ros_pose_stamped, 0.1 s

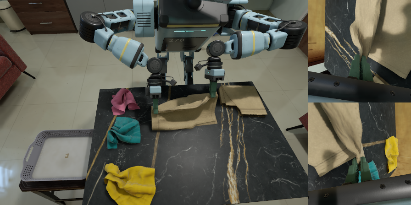R 587 -206 831, 66 1 -75, 75 -1 66, 7. L 533 68 871, 64 0 -77, -77 -1 -64, 4. Base. Camera 996 -241 1471, -58 4 -81, 5 100 1
right_pose: {position: {x: 0.5865, y: -0.2056, z: 0.8308}, orientation: {x: 0.664, y: 0.660, z: 0.252, w: 0.245}}
right_gripper: {position: 0.0068}
left_pose: {position: {x: 0.5327, y: 0.0679, z: 0.8705}, orientation: {x: -0.668, y: 0.662, z: -0.241, w: 0.241}}
left_gripper: {position: 0.0035}
base: {forward: 0.0000, left: 0.0000, turn_left: 0.000}

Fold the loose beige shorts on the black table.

right_pose: {position: {x: 0.5793, y: -0.2064, z: 0.8244}, orientation: {x: 0.656, y: 0.653, z: 0.270, w: 0.266}}
left_pose: {position: {x: 0.5167, y: 0.0674, z: 0.8518}, orientation: {x: -0.658, y: 0.654, z: -0.260, w: 0.268}}
left_gripper: {position: 0.0005}
